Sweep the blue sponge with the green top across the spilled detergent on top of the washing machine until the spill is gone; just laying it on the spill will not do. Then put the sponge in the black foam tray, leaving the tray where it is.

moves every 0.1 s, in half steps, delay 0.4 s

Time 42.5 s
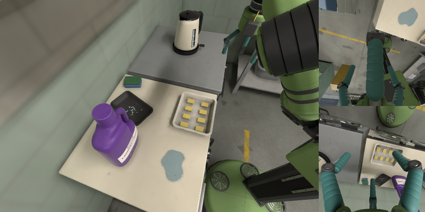C555 R571590370500600500544500410102e549537304 L527584232500600500457500590102e590543207

hold
R491504504502496501500
R479510508505488503500
R458518514508476505500
R441526519513464506500
R426532524515456507500
R417536526518452509500
R414538528518450509500
R414538528520450510500
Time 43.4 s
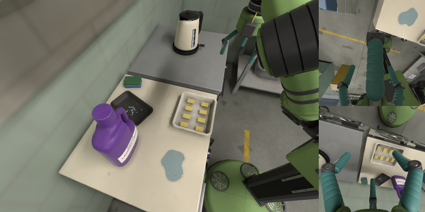C555 R568591371499600502547502412102e549537303 L527584232500600500457500590102e590543207

R414538528518450509500
R414538528519450512500
R414538528517450511500e503496507
R414538528517450511500e504494512
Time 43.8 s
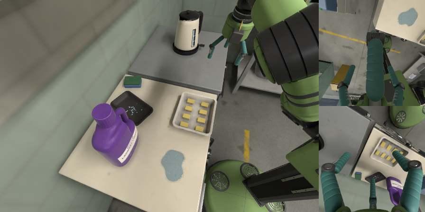C555 R557596375494599509566511426102e548538301 L526584232500600500457500590102e590543207

R413538526517450511500
R413536526520450510500
R413536526520450510500
R412536527520450510500
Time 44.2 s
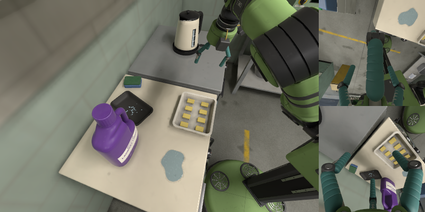C555 R544602379486598515582520447102e548539301 L526584232500600500457500590102e590543207

R413538526517450511500
R415538527517450511500
R415538527517450511500
R415536527520450510500
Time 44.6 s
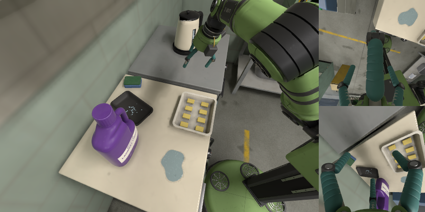C555 R531608383477595519592528472102e548539304 L527584232500600500457500590102e590543207

R413536526520450510500
R413536526519450512500
R413538526519450512500
R413538526517450511500
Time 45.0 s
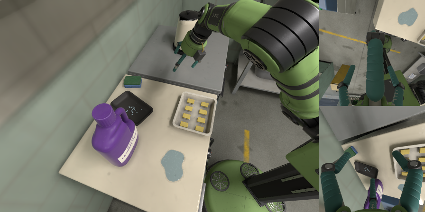C555 R518613387467592520594534499102e547539310 L527584232500600500457500590102e590543207

R415538527518450509500
R415536527518450509500
R413538526519450512500
R414538524519450512500
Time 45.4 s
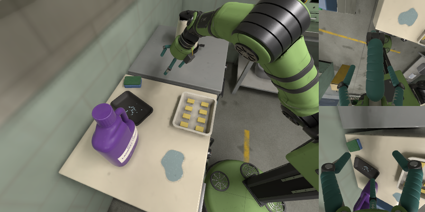C555 R505619391457588519589538527102e546541318 L526584232500600500457500590102e590543207

R414538524519450512500
R416536525518450509500
R424534523518450509500
R436528519518450509500
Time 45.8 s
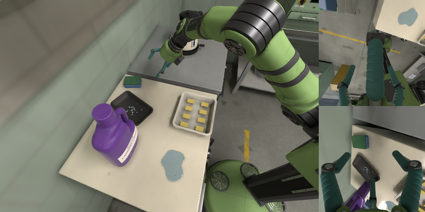C555 R492624395449585514577538552102e544545328 L526584232500600500457500590102e590543207

R440532517515458510500
R432544514512470507500
R430552513507482504500
R436554512
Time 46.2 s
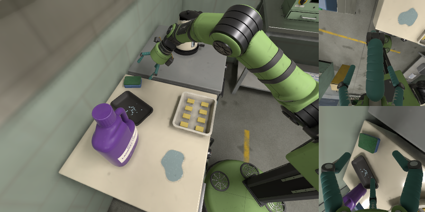C555 R480630398442581508558535573102e542553338 L527584232500600500457500590102e590543207

R454544509
hold
hold
hold
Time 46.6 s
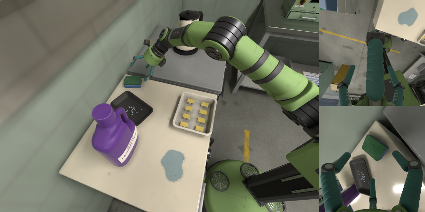C555 R470636401438578502542532585102e540563346 L527584232500600500457500590102e590543207

hold
hold
hold
hold
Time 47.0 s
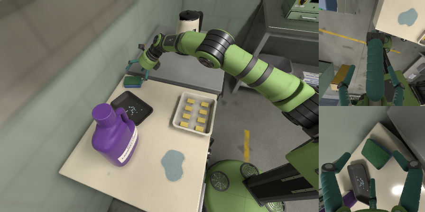C555 R464641402438578501541531586102e538571349 L526584232500600500457500590102e590543207

R486516500
R471532501
R454552502
R446562504
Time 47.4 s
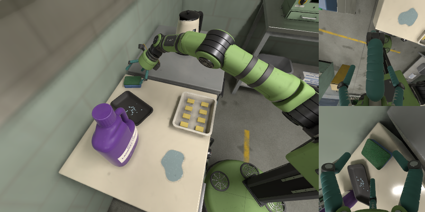C555 R464641402437578501541531586102e538571349 L526584232500600500457500590102e590543207

R452558505
R462546504
R477528502
hold
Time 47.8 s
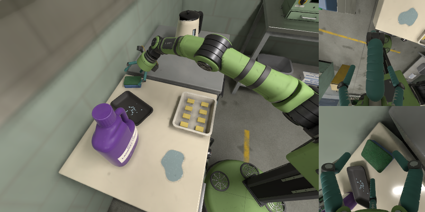C555 R461645402438578501541531586102e537576350 L527584232500600500457500590102e590543207

hold
R498502499501500503460
R500502500502500501460
R500500500500500500460
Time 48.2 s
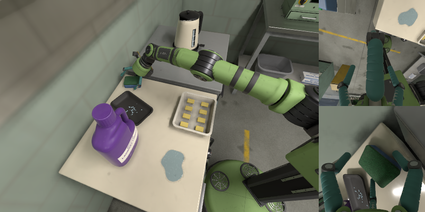C555 R454653402438578501541531586102e537590353 L526584232500600500457500590102e590543207

R500500500500500500468
hold
hold
R500496500
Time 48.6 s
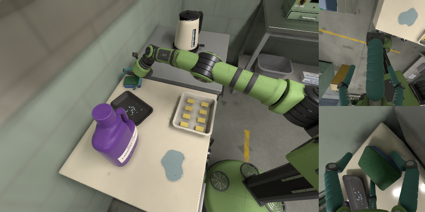C555 R454653402437578501541531586087e537591353 L527584232500600500457500590102e590543207

R500476500e492490490
R499452497
R506430483500496500500
R514422462500490500500
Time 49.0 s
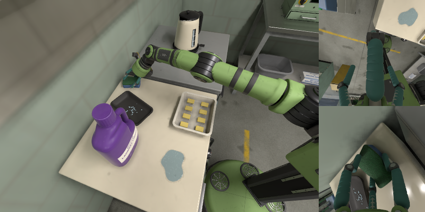C555 R454653402437578501541531586057e537591353 L527584232500600500457500590102e590543207

R532436430500478500500
R546460404500466500500
R557482380500458500500
R562496367500454500500
